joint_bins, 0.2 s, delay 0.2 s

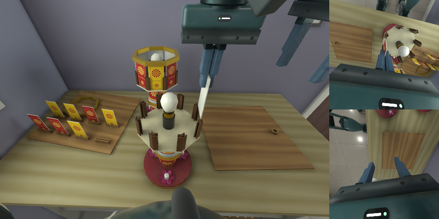R joints 151 42 -122 100 -46 97 117, 382 -211 372, 0 0 -100, 93 37 0, 56. L joints 141 4 -110 84 -37 85 71, 366 -46 344, -1 0 -100, -4 100 0, 1. Torso joints 347. Base. Head 6 41. Camera 113 9 483, 75 8 -66, 11 -99 0

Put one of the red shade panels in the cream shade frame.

128 128 128 128 128 128 128 130 128 128 127 129 128 126 128 0 128 128 128 128 128 128
